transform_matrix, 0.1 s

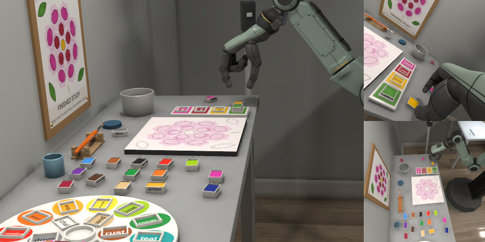R 583 -110 72, 4 0 -100, 99 -9 4, 23, tips 19 27 148, 20 85 150, 8 53 86, -13 48 79. Camera 356 1390 425, 25 -93 -29, -97 -24 -5
matrix: 0.092 0.995 0.039 0.583 0.996 -0.092 0.002 -0.110 0.005 0.039 -0.999 0.072; gripper: 0.023; thumb: 0.019 0.027 0.148; index: 0.020 0.085 0.150; middle: 0.008 0.053 0.086; ring: -0.013 0.048 0.079

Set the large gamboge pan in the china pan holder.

matrix: 0.101 0.994 0.041 0.584 0.995 -0.101 -0.007 -0.117 -0.003 0.042 -0.999 0.068; gripper: 0.022; thumb: 0.020 0.028 0.148; middle: 0.008 0.053 0.088
